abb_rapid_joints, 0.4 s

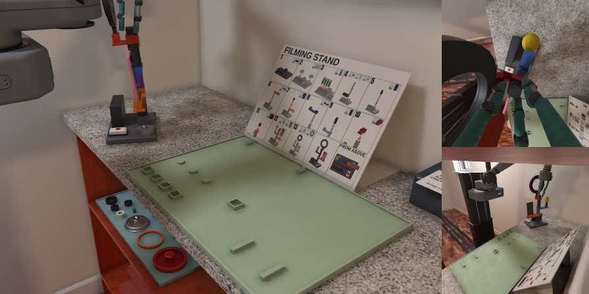R joints 10 -59 46 60 -23 97 74, 473 320 1205, -16 -1 -99, 81 57 -14, 38. Torso joints 975. Camera -2 -810 1386, 52 74 -43, 82 -57 -1
MoveAbsJ [9.8,-58.6,45.9,60.2,-22.6,96.5,73.6], vmax, fine, tool0;
g_MoveTo 38.2;
Set_torso [975.3];

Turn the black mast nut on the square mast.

MoveAbsJ [22.3,-70.3,42.4,67.3,-12.1,81.7,120.4], vmax, fine, tool0;
g_MoveTo 38.8;
